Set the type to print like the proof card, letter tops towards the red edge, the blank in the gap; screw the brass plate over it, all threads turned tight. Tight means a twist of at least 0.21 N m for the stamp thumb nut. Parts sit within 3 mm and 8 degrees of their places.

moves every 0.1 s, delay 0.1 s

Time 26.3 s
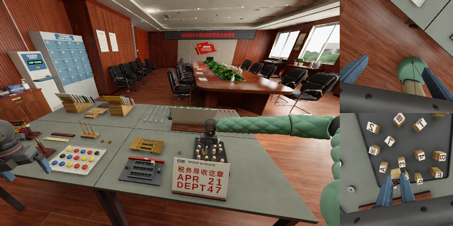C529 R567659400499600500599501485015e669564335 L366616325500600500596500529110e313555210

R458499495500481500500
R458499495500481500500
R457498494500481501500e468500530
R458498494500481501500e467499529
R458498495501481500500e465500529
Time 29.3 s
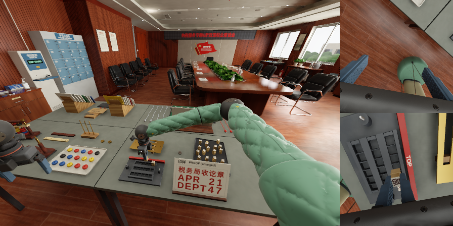C529 R466666389499600500513500599015e587570381 L367617325500600500596500529110e314555210

R501518500500500500500
R501513500
R501510499
R501507499
R501507499500500500510
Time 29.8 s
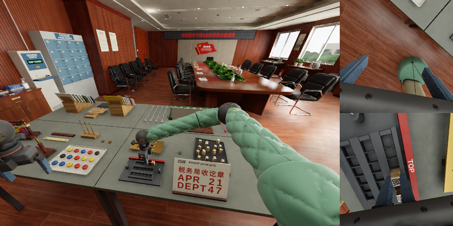C529 R466675390500600500513500599015e585575381 L367617325500600500596500529110e314555210

R500503500500500500509
hold
hold
R502497499
hold
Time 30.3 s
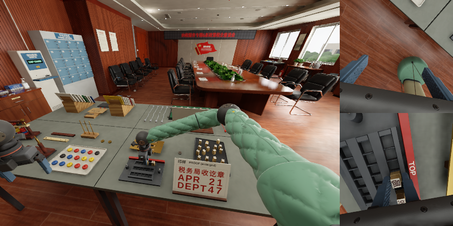C529 R466677389500600500513500599024e585576381 L367617325500600500596500529110e314555209

hold
hold
R501498499
R501491499
R501483499
R501476499e498489501
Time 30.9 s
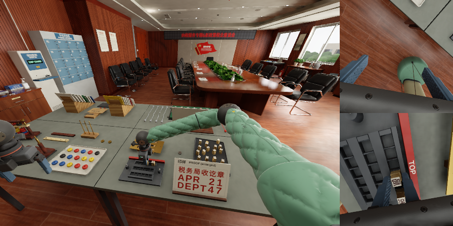C529 R466676389500600500513500599024e585576381 L367617325500600500596500529110e314555209

R504474499500498500500e501487501
R515478503500489500500e509487500
R529487507500479500500
R541492511500471500500
R547495512500466500500
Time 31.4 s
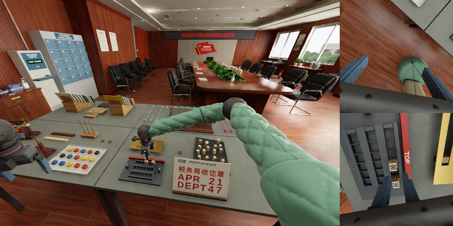C529 R472665391500600500498500600024e592567381 L367616325500600500596500529110e314554210

R548498512500465500500
R547498512500465500500e533494490
R547498512500464500500e532495489
R548498512500464500500e532494488
R548500512500464500500
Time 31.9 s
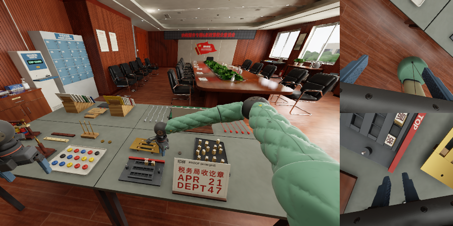C529 R496665398500600500439499579024e612564375 L366617325500600500596500529110e314555209

R549499513500464500500
R549499512500464499500
R547499512500465499500
R547498512500465500500e527495485
R547499512500465500500
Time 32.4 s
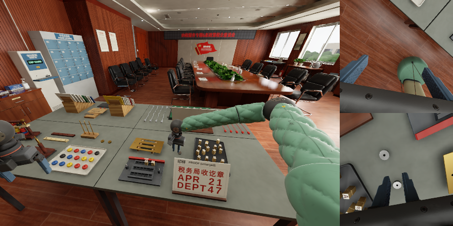C529 R518665404500600500405500532024e632562366 L366617325500600500596500529110e314555209

R548499512500464500500
R548500512500463500500
R548501512500464500500
R548504513500465500500e519501486 L501498499
R543507511500468500500e516500488
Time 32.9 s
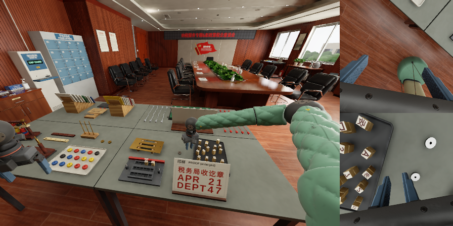C529 R542665411499600500405499469024e648561355 L366617325500600500596500529110e313555209

R537509509501472500500
R525510506501481499500
R512509503500490499500
R504505500
hold
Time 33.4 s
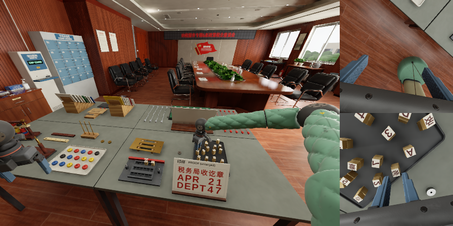C529 R560670416500600500430500429024e654562350 L366617325500600500596500529110e313555210

hold
hold
R500506499
R500514499
R500518499500499500500
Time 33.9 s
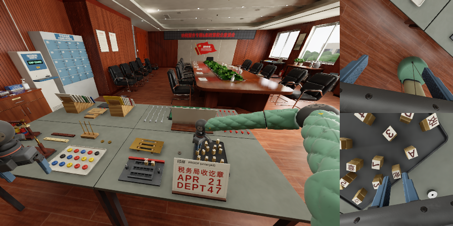C529 R560672416500600500430500428024e654562350 L366617325500600500596500529110e313555210

R500516499
R500511499
R500505499500500500476
R501501499
hold
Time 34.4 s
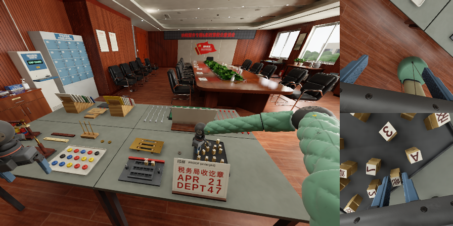C529 R560679416500600500431500428020e652565351 L366617325500600500596500529110e313555209

R501499499
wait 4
R501498499
R501491499
R501482499e498493502
R500471499e502489499
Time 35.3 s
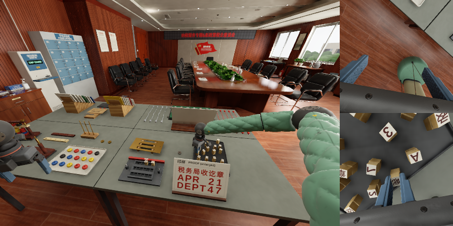C529 R560678416500600500431500428015e653565351 L366617325500600500596500529110e313555209

R497464498500502500500e501488499
R486465495500511500500e495489504
R473472492500522500500
R463483488500530500500
R458489487500533500500
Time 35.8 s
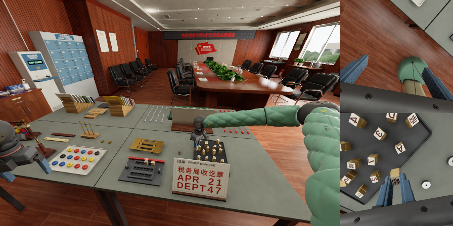C529 R556664415500600500424500436015e653559351 L366617325500600500596500529110e313555210

R457494486500535500500
R458496486500535500500e469499523
R458498485500536501500
R458498486500535501500
R457499486500536500500
